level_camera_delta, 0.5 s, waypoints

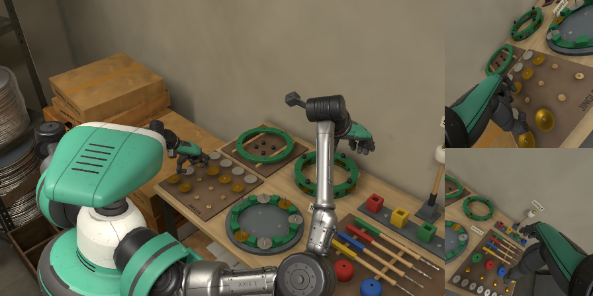R 240 690 856, 0 100 0, 73 0 68, 96, tips 15 -12 123, 21 106 124, 4 106 125, -13 107 122, -28 104 102. L -169 1042 1263, 0 100 1, -92 0 -38, 32, tips 15 -14 108, 16 -79 109, 6 -43 74, -10 -40 66, -21 -39 59. Base. Camera 1107, -4 60 80, 100 6 0

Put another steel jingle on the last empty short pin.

L468528556500500500501t500500500i500500500m500500500r500500500l500500500
